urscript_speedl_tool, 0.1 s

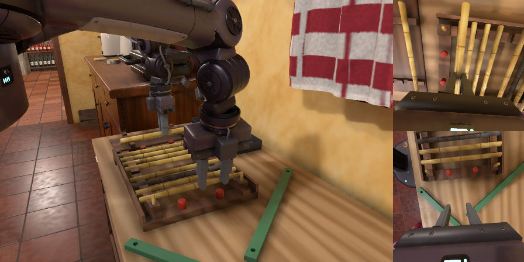R 24 287 503, -7 98 18, 92 -1 40, 37. L -116 328 896, 0 100 0, 42 1 -91, 13. Base. Camera 430, -1 35 94, 100 3 0

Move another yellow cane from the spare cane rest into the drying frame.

speedl(in_tool([-0.004, -0.003, -0.001, 0.00, 0.00, 0.00]), a=5) # right
rq_move(169) # right
speedl(in_tool([-0.019, 0.238, 0.003, 0.01, -0.01, 0.03]), a=5) # left
rq_move(255) # left
set_base([0.000, 0.000, 0.00])
